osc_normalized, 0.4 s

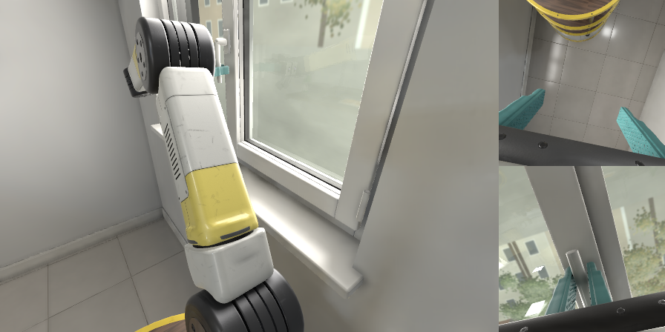R 656 -487 1338, -3 -100 6, 100 -3 7, 18. L 494 156 1322, 0 0 -100, 0 100 0, 110. Camera -67 -54 1429, 70 -53 -48, -60 -80 0

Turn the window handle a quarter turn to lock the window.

[-0.043, 0.003, -0.009, 0.007, 0.065, -0.045, 0.31, 0.017, -0.006, -0.003, 0.000, 0.004, 0.002, -1.00]
